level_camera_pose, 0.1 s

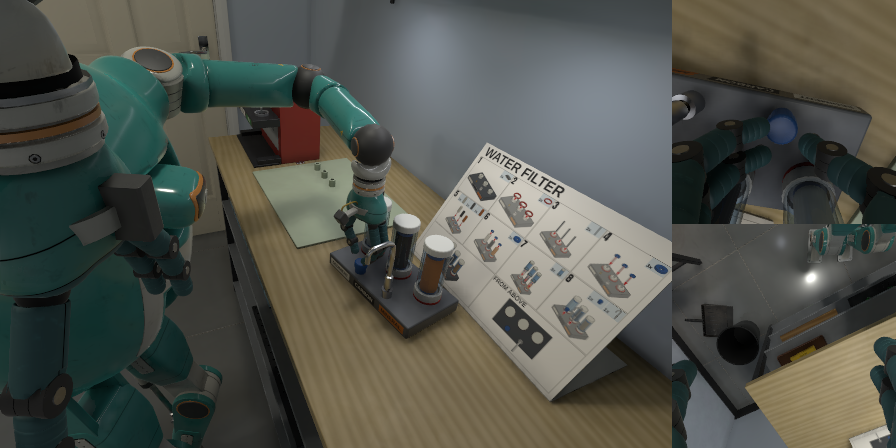R -132 221 163, 0 100 0, 4 0 100, 126, tips 0 -75 146, 12 74 147, -12 74 147. L 77 488 625, 1 100 0, -68 0 73, 20, tips 0 19 145, 12 -18 146, -12 -17 146. Base. Camera 571, 3 56 83, 100 -5 0
R467555291500600500504500600126t500500500i500500500m500500500 L519622406501600500432500573020t500500500i500500500m500500500 B500500500

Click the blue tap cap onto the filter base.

L519609406501600500432500573030t500506500i500494500m500493500
